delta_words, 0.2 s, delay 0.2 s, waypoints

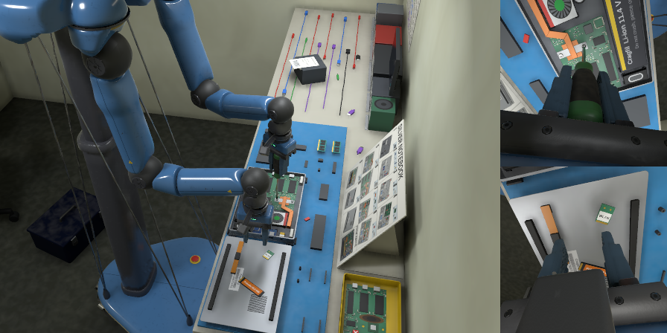R 4 1149 963, 0 100 0, 98 0 -20, 44. L 77 1091 1199, -1 100 0, -73 0 68, 30. Base. Camera 1259, -1 67 74, 100 1 0

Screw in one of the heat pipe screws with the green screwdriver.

R near 1 ccw 1 L down 2 near 2 cw 55 close 10 B500500500
